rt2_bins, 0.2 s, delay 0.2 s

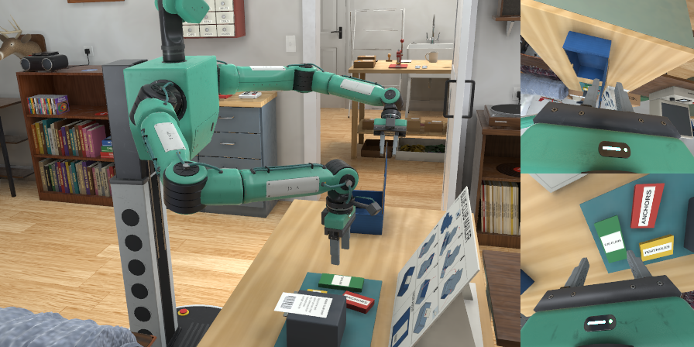R 614 -408 923, 1 5 -100, -24 -97 -5, 73. L 740 180 1015, -6 -66 -75, 100 -5 -3, 30. Base. Camera 686 -1646 1563, -20 92 -32, 98 20 -4

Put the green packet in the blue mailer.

0 128 128 128 128 128 128 86 128 128 128 128 128 128 185 128 128 128
